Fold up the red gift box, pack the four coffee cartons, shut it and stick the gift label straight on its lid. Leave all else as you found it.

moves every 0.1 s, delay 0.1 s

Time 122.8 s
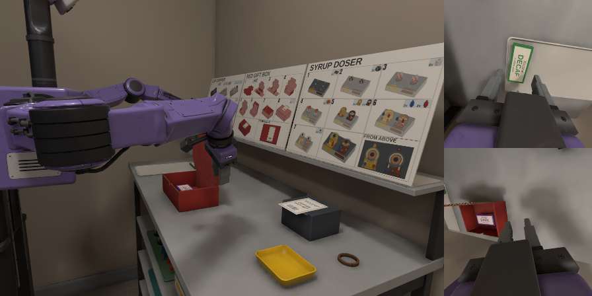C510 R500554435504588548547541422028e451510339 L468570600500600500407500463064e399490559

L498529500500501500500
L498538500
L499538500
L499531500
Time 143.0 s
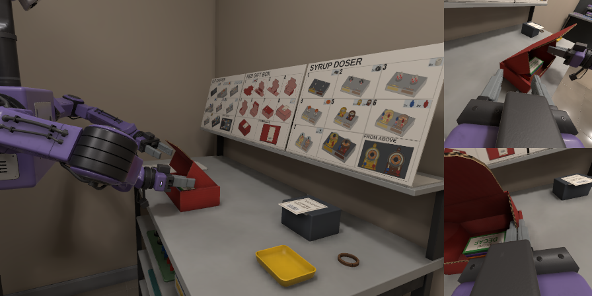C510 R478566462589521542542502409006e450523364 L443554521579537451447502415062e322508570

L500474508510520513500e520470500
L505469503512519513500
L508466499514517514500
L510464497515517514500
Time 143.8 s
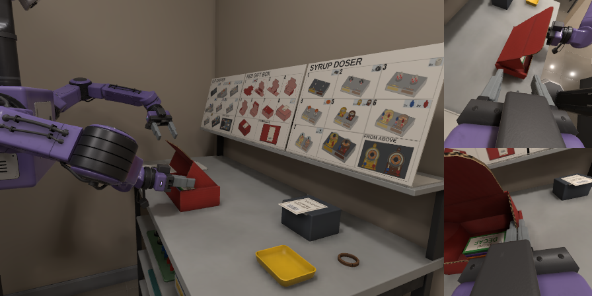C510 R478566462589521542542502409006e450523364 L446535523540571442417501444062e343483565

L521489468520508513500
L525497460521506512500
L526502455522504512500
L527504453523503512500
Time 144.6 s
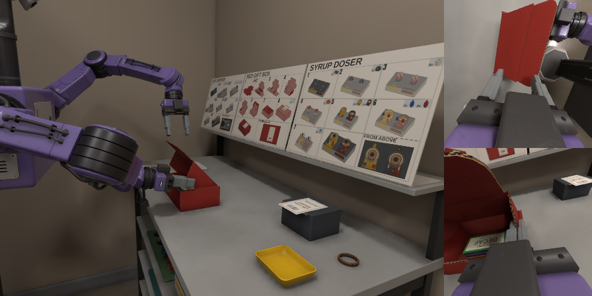C510 R478566462589521542542502409006e450523364 L461533498510597479411500455062e379464530

L522514460519502509500
L513524472513501506500
L502531483507501502500
L491534491503500499500e502503499
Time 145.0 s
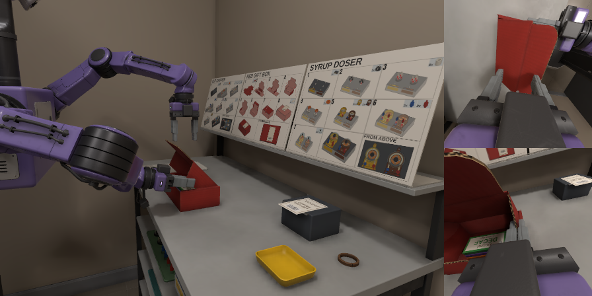C510 R478566462589521542542502409006e450523364 L468538486500600499410499457062e390467513

L487532494503500494500
L489532495506500487500
L495530498508500482500
L501526500510501478500
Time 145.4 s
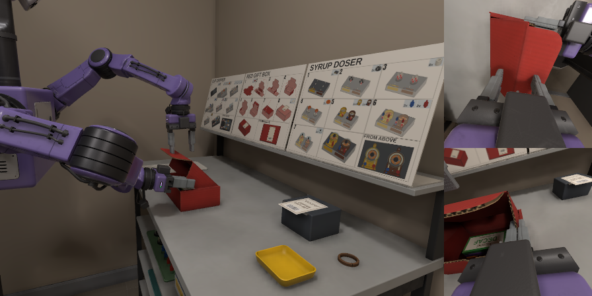C510 R478566462589521542542502409006e450523364 L465547484507600504410508457062e387464513

L507522503510501477500
L515519507511501476500e492487474
L517515509509501479500e496492475
L514510507
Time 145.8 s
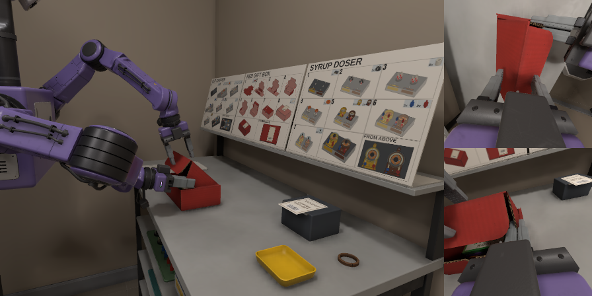C510 R478566462589521541542502409006e450523364 L467554485531594514415534460062e384460506

hold
L503503503502500497500
hold
hold
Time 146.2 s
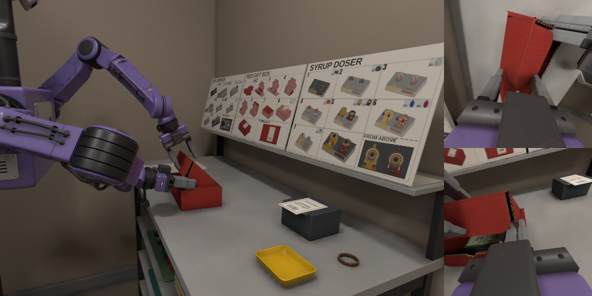C510 R478566462589522540541501409006e450523365 L470555486539591517418543462062e384459504

L501502501501500499465
hold
hold
hold
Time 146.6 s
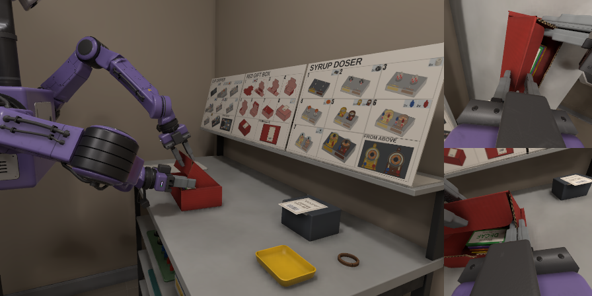C510 R478566462589521541542501409006e450523365 L470555486540590518418544462028e384459503

hold
hold
R499498500501500499514
R499498500501500499510
hold
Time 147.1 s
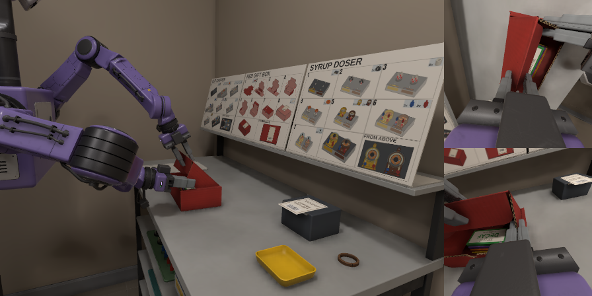C510 R478566462589521540541501409018e450523365 L470555487540590519419544463029e384459503

hold
R492497497
R476494490
R465490481500498501500
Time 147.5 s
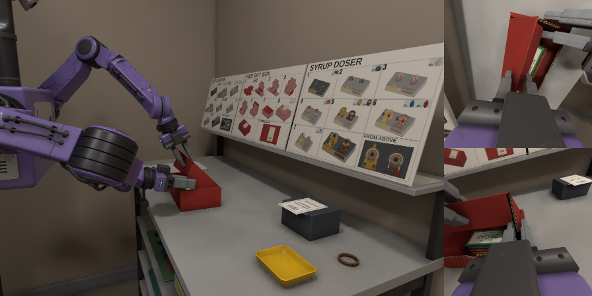C510 R477566461589521540541501409016e449523364 L470555486540590519418544463029e383459503

R463486474498496504500
R479488469494494508500
R502489468491492512500
R515491472491491513500 Le502502509
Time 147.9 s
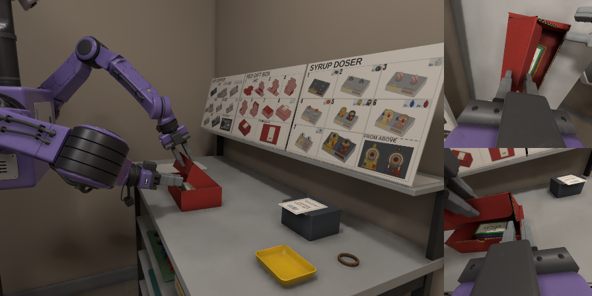C510 R468561454586526544545501411016e446518353 L470555486540590518418544463028e384459503

R514494482493493510500 Le505508523
R507497491 Le508515537
Le509521545
Le510527549
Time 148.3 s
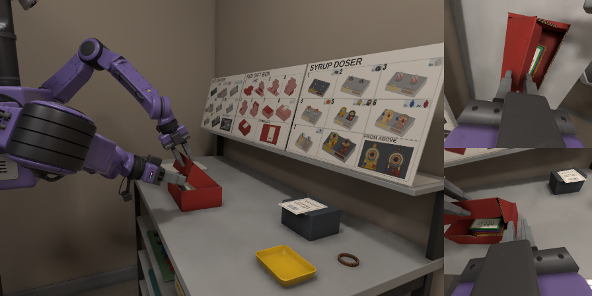C510 R471560448579538547552499414016e441512343 L470555486540590519418544463028e386462511

R504500498499499502500 L501502502499500498500e509528544
R514497488495496507500 L503506501502502494500e506520529
R524494478491492512500 L504509499504504489500
R532490470487488515500 L502512497505505487500
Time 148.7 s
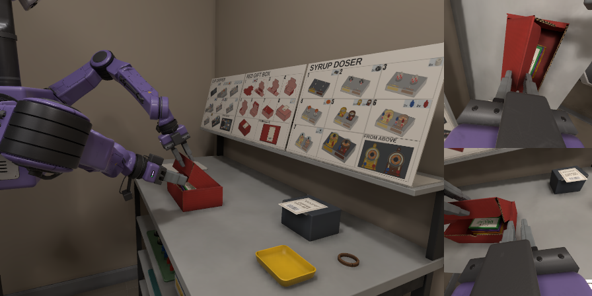C510 R473559446577542548553499415016e437509338 L470556486543588519419547464028e388469521

R535488468486486514500 L499513496505504486500
R538488471484485508500 L497512497505503487500
R539490476483485502500 L495512498505501487500
R539494481482486495500 L495512499505501488500
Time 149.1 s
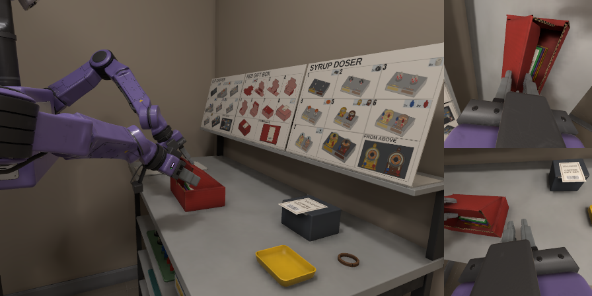C510 R485556436563560550566494425016e428506329 L470560485557579523427561470028e388466517

R538497484481487491500 L495512499505500488500
R536499486481488487500 L496512499505500488500e506503485
R535500488481488486500 L496512499505500488500
R534501489482488485500 L496513499505500488500
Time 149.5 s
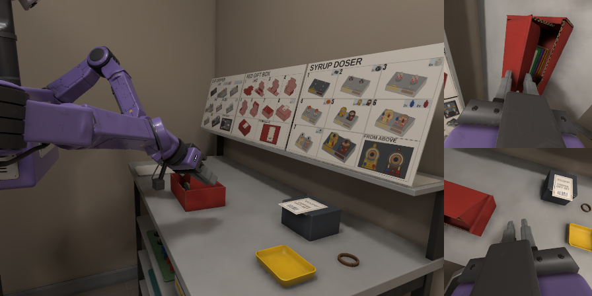C510 R497555431562564546574473438016e429504331 L469563485567569527436572474028e389466511

R534500490482488485500 L497512499505500489500
R534500489483488485500 L498508499503500492500
R533499489483488485500
R533499489483488485500
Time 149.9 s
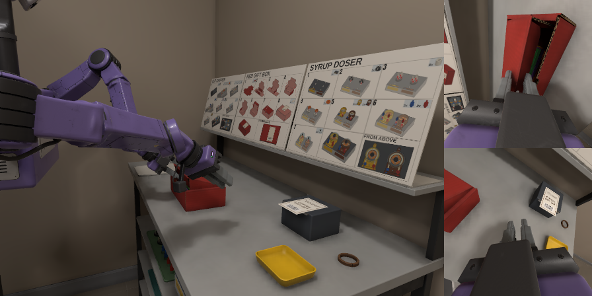C510 R508555427566562542575450456016e431502333 L468566485575559530445580478028e392468507

R533499490482488485500 L499501500
R533500490482488485500
R534500489482489485500
R533499489483489485500e507500508
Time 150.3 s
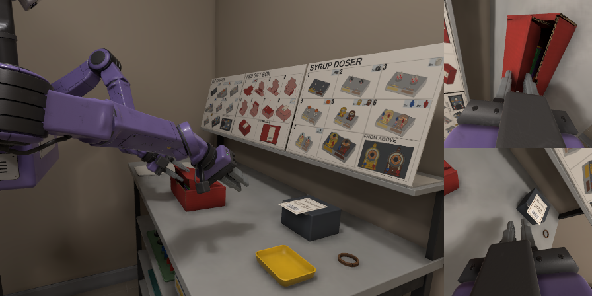C510 R518555424570559540570432478016e434500336 L468566485575559530446581478028e392468507

R533499489483489485500
R533499490483488485500
R533499490483488485500
R533499490483488485500
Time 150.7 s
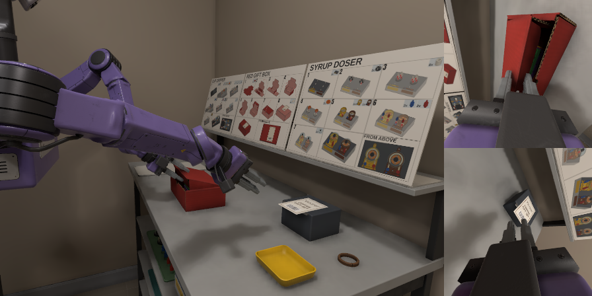C510 R529555420575555538559419501016e436500339 L468566484575559530446581478028e392468507

R530499491484489486500
R520499494
R510499497494496495500
R503499499
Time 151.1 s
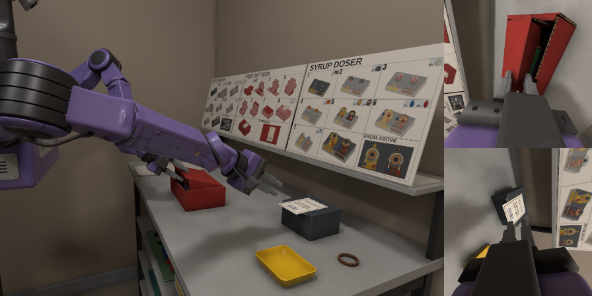C510 R538555418577550538546414520016e438499342 L468566484575559530445581478028e392468507

hold
hold
R501514500500500500518 L502501500498499507512
R502527501 L504502500495499514500
